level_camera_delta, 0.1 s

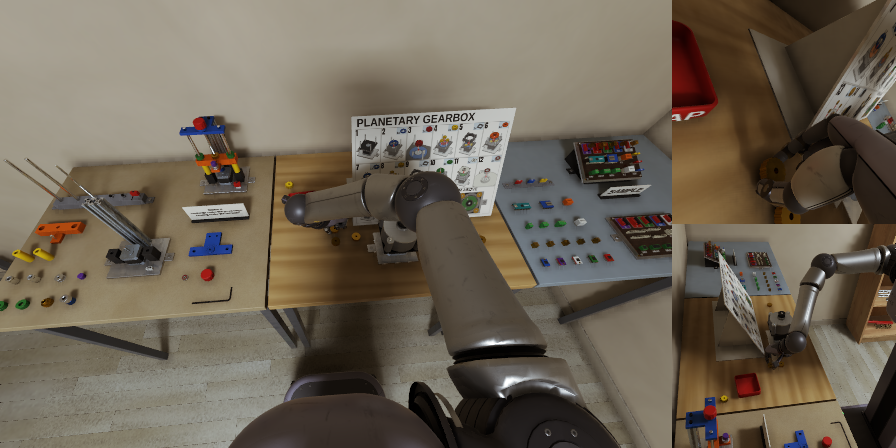R -5 653 418, 0 100 0, 83 0 56, 11, tips 13 22 104, 13 56 105, 5 37 55, -8 35 49. Base. Camera 669, 0 83 55, 100 0 0

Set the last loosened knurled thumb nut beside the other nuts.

R500502500500500500489t500507499i501493499m500500500r500500500
